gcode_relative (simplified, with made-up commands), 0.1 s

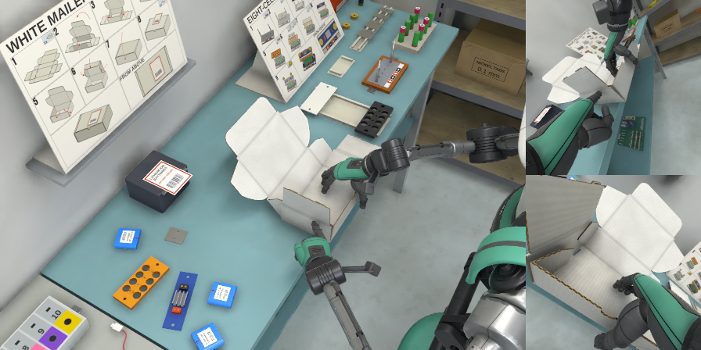R 481 -35 868, -2 -1 -100, 100 0 -2, 92, tips 16 -4 124, 21 102 125, 4 103 125, -13 103 122, -28 102 104. L 438 193 876, 9 -13 -99, -60 79 -16, 0, tips 26 -84 88, 19 -146 94, 6 -40 64, -9 -37 58, -21 -38 54. Base. Camera 143 902 2062, 35 -56 -75, -85 -52 -1

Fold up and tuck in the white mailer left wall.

T1 G91 G1 X0.0 Y0.0 Z0.0 A0.0 B0.0 C0.0 S90.2
T2 G91 G1 X-1.8 Y6.0 Z-1.2 A0.3 B0.4 C0.3 S0.0
T2 M100 (index) 4.8 -0.5 -1.1
